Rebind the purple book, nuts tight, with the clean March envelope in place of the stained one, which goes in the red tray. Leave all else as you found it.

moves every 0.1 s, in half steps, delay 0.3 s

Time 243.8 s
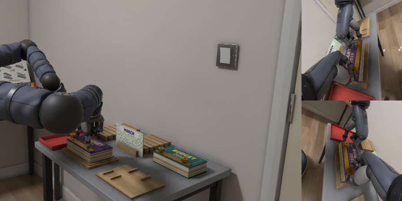C512 R449600519500600500486500599009t515530624i516564625m507543570r490541563l478540557e454545416 L429600542500600500404500527010t515470624i515435625m507455565r490457558l479459552e361525612

R566506533498470501500t501511497i502489497m500500497l500500498 L566506533500528500500t500492498i501508498
R583510541500464500500t501507498i501493498m500500497r500501497 L582510539499534498500t500495499i501506499
R587512542500464500500t501505499i501495498m500501498l500501498 L588510541499538498500t500496499i501504499m500500501r500500501l500501501
R584514542500464500500t500504499i500496499r499501499 L587512540500538497500t500497499m499500503r500501502l500501502e534576490
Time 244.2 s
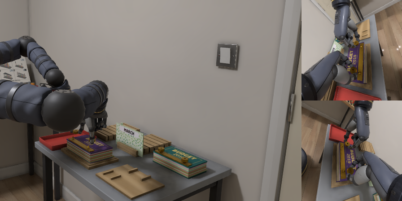C512 R453596521500600500478500598008t515530624i515563625m507543567r490541560l479541554e455545420 L433597544499600501406499534010t515470624i515436625m507455563r490457557l478458551e361521610

R566526533502470499500t500503499i500497499m500500502r499500501l500500501 L568526532500532497500t500497499i500503499m499501504r500501503l501501503
R543548521502480499500r500500502 L541550521500520500500t500498499m500501504r500501503l501501503
R523562509500490497500t500502499m499500503r500499503l501499502e497524534 L519562510502510499500t500493498i500507498
R508566501t501505499i501495499m499500503l501499502e497524518 L506566501t501489497i502512497m500499500r499500500l500500499
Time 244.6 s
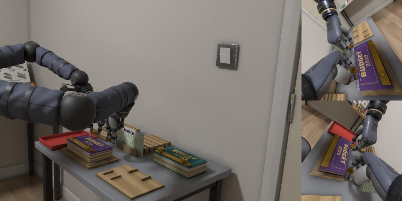C512 R473600531499600500451500587010t515530624i515564625m507544564r490542557l478541552e458551441 L454600554500600500420500559011t515471624i516435625m506456565r490458558l478459553e369534607

R502556499t501509498i502490498m500500501r500500501l500500501e496524508 L500556500t501483495i503518495m500499498r500499498
R499542498t501514496i502486496m500500499r500501499l500500499e497518503 L498540501t501482495i503518494m500500498r500500498
R500522500t501506498i501493498m500500499r500500499l500500499 L498522501t501491498i501508498m500501500r500500499
R500508500500500500500t500499500i500501500 Lt500501500i499499500m500500502r500500502l500500501
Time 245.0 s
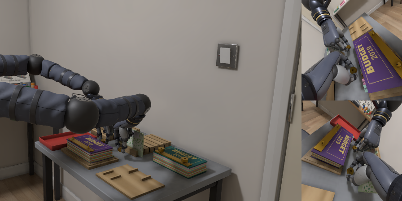C512 R477611533500600500445500584010t515529624i515564625m506544567r490541560l479540554e458555446 L458611556499600500424499565009t515470624i515435625m507456568r490459560l479460555e372542605

Rt500497500i500503500r500499501 L499500498t500502500i499497500r500500502
Rt500497500i500504500 Lt500503500i500496500m500500501
Rt500497500i499504500 Lt500503500i500496500
Ri499504500
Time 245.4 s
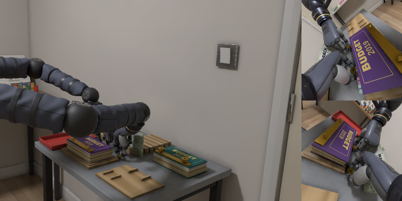C512 R477617533500600500445500584010t515529624i516563625m506544566r490541559l478540554e457557446 L457617556500600500424500565010t515471624i516436625m507457567r490458559l478460554e372545605

Ri499504500
Rt500499500 Li500498500
hold
hold
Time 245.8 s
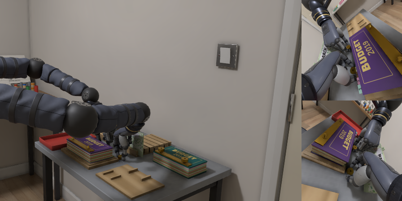C512 R477617533500600500445500584015t515525624i515568625m506544567r490541560l478540554e457557446 L457617556500600501424500565015t515474624i515431625m507456568r490458561l478460554e372545605

hold
R500470500i500501501 L500468500
R500436500 L500436500
R499412498500502500500t500499500m500500503r500500502l500500502 L498412501500498500500t500501500m500500502r500500502l500500502
R496410495501508502500m500500505l501498503 L492412499498492501500m500500504l501501503e485444510
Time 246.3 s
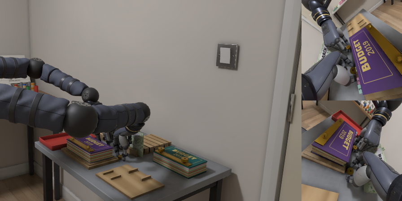C512 R477615533500600500445500584017t515525624i515570625m506544567r490541560l478540554e457557446 L457615556500600501424499565016t515475624i515430625m507456568r490458561l478460554e372544605

R494436487501526504500m500500505r500500502l501498503 L478436502494474499500t500502500m500500505r500500502e474438516
R489468478501546507500m500500504r500500502l501499503 L465468505493454498500r500500502l501501503e463440521
R486488473502556509500r500500502 L457488504492444499500r500500502l500500502
R484496472502558509500m500500502r500500502e491484427 L454494504490442500500m500500501l500500502e463480521
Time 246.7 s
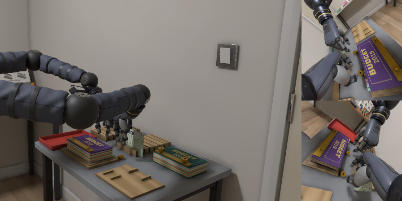C512 R477598532499600500453499588018t514524624i515571626m506543571r490540562l479539556e459549441 L456598556500600499418501558017t515475624i515430625m507457572r490459563l479461557e368533608

R483498470502560509500r500500502l500500501e488478429 L451498504490440500500r500501501e460524527
R482498468503568510500r500500502e487476431 L448500506490430500500r500501501e463540528
R480496467502574512500 L445498509489424499500e471526519
R479496463503576513500l500501501 L444494507489424499500
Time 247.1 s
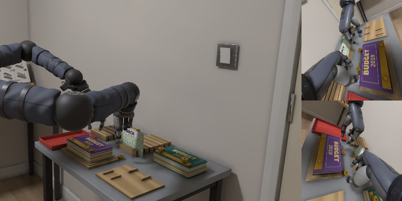C512 R473596526494600503494496600018t514524624i515571626m506543573r490540565l479539559e457546425 L446596557502600493402503519018t515476624i515430625m507457573r490459565l479461559e359529613

R479496463503576513500 L444496505489424499500r500500501
R481498464502576512500 L444498507487424500500
R482496466502574512500 L447498508488426502500e513506494
R484496472502564509500 L453498505491436502500e519500492
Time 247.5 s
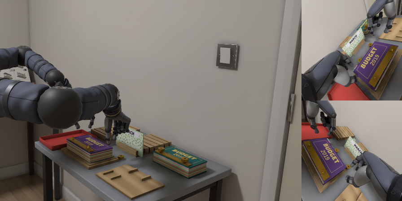C512 R469596519489599509541496591018t514524624i515571626m506543574r490540566l479539559e454542415 L435596558508599488404504471018t515476624i515430625m507457574r490460565l479461560e355532616

R489498478502550506500 L463500502494452502500e518500493
R494498489501526504500 L482500500498476501500
R499500498500508503500 L496502501500492500500
hold
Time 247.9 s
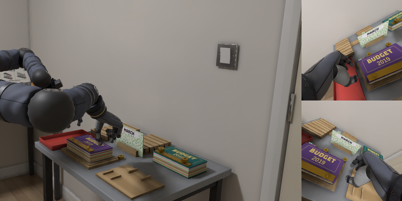C512 R466595513489598517579499561018t514524624i515571626m506543574r490540566l479539560e451542409 L425595559515598486430501429018t515476624i515430625m507457574r490460566l479461560e356535615

hold
Li500499500m500500501
Lt500506501i500493501m499500507
Lt500517502i500481502m498495525
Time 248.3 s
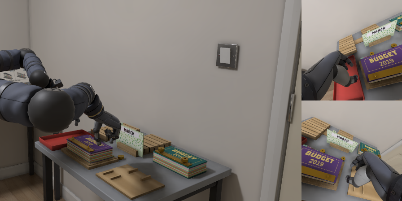C512 R465595512489598518584500555018t514524624i515571626m506543574r490540566l479539560e451542409 L424595559517598487435500424018t515476624i515430625m507457574r490460566l479461560e358535615

Lt500528500i503473500m497471544
Lt500529498i507474498m501449543
Li505485497m504444524
Li505493498m501466505
Lm500483499
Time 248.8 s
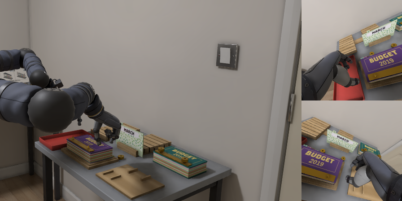C512 R465595512489598518584500555018t514524624i515571626m506543574r490540566l479539560e451542409 L424595559516598487435500424059t515498626i518405627m506443611r490460566l479461560e358535615

Li501497499
Rt501499501
Rt500495502i501506501m500500506
Rt500484502i502517502m499503523
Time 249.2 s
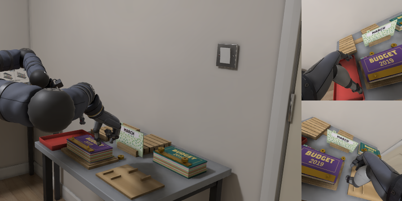C512 R465595512489598518584500555018t514524624i515571626m506543574r490540566l479539560e451542409 L424595559516598487435500424096t515512623i523398625m507397625r490460566l479461560e358535615

Rt500473500i505527500m498525543
Rt501471497i506527497m499557543
Rt501479497i507518497m501558526
Rm502536506
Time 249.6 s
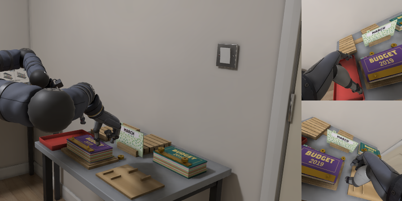C512 R465595512489598518584500555028t515518626i516578627m506542582r490540566l479539560e451542409 L424595559516598487435500424096t515512623i524396625m506394625r490460566l479461560e358535615

Rt500496499m501515499
hold
hold
R500506500t500513501i500489501m500489500 L500504500t500488501i500508500m500509500
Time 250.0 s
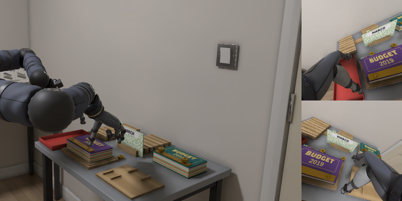C512 R465595512489598518584500555096t515488623i524606624m506603625r490540566l479539560e451542409 L424595559516598487435500424096t515512623i524396625m506394625r490460566l479461560e358535615

R498510501t500517501i500485501m500487500 L502510499t500484501i500512500m500513500
R498516501t500515501i500487500m500487500 L502516499t500486501i500512500m500513500
R500518503t500513500i500489500m500487500 L503518500t500488500i500511500m500513500
R500520503t499513500i500488500m500488500 L503520500t500487500i500513500m500512500
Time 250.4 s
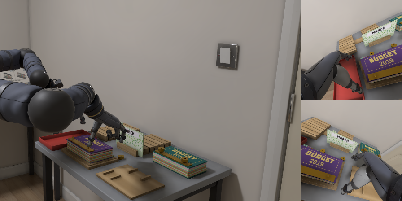C512 R465596512489598518584500555090t515495624i524599626m506600625r490540566l479539560e451542409 L424596559516598487435500424090t515505624i523401626m506399625r490460566l479461560e358536615

R500522503t500506500i500488500m500488500 L503522500t500489500i500512500m500512500
R501524502t500504500i500495500m500495500 L503522500498500501500t500496500i500505500m500505500
R503522503t500503500i500497500m500495500 L503522500t500498500i500503500m500505500
R500520503t500499500i500499500m501500500 L503520500t500495500i500504500r500500499
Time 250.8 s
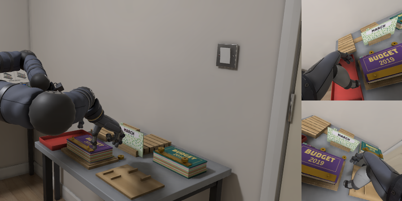C512 R465599513489598518584500555060t515510624i524584625m506586625r490540566l479539560e451544410 L424599559516598487435500424061t515490625i523415625m506414625r490460566l479461560e358538614

R500516503t501514498i499491499m500492499r500500499l500500499 L502518499t502474494i499514498m500513497r500500497l500500498
R498512504t500502500i500499500m500499500r499500500l500499500 L503514497t500492499i500504500m500504500r500500499l500500499
R498510504t500507500i500497500m500497500r500500499 L503510497t500509501i501494501m500496501r500500501l500500501
R497508505t499500500i500501500m500501500 L505506496i501490501l500500501
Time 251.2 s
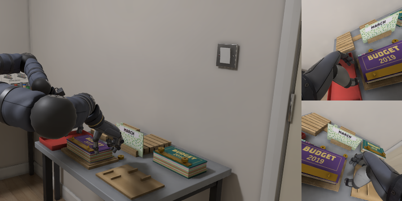C512 R465604513488598518584500555049t515515624i524578625m506579625r490540566l479539560e451546410 L425604559516598486435499424047t515484625i523422625m506422625r490460566l479461560e359541614

R497504505t500497500i500503500m500502500r501500500 L505504496
R495500504t500493500i500505500m500504500r500500501l500501500 L503502495
R495500504 L503500495
R494500505 L505498493e511494494
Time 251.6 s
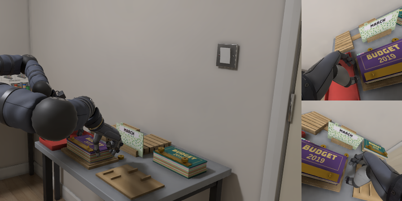C512 R465606514488598518584500555038t515521624i524574625m506576625r490540565l479538560e452547412 L426606559516598486435499424047t515484625i524421626m506421625r490460566l478461560e360542613

R495500507i500501500 L506500495
L503500497
hold
hold
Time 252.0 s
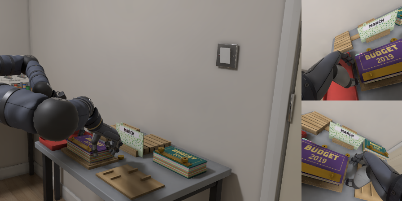C512 R464607515489598518584500555049t515515624i524579625m506579625r490540566l478539560e452548413 L427606557516598486435500424050t515486625i524421626m506421625r490460566l478461560e362542612

R494500505 L503500495
R488500510 L510500490502502499500
R486498514 L513500487
R486498514 L511498488
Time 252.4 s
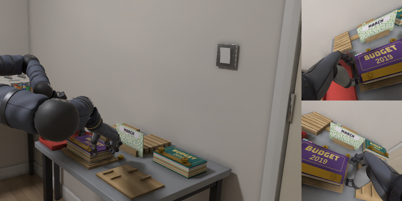C512 R464606516489598518584500555050t515515624i524579625m506579625r490540566l478539560e452548413 L427606557516598486435500424050t515486625i524421626m506421625r490460566l478461560e362542612

L508498491t503500500
Rt505499501 L506498492
R491498508 Lt506500500
R491496508t507498501i503500501 L506494492t507500500i503501500
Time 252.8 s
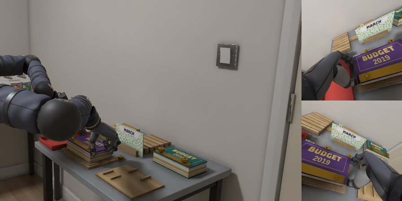C512 R462606518489598517584500554049t511515624i522579625m506579625r490540566l478539560e453549415 L429606556516598487435500424050t511486624i522420625m506421625r490460566l478461560e365542611

R491490508t508498501 L506490492t508500500
R491488508t509498501 L505486493i504501500
R489490509t509498501i504500500 Lt509500500
Rt510498500 L505494491t510500500
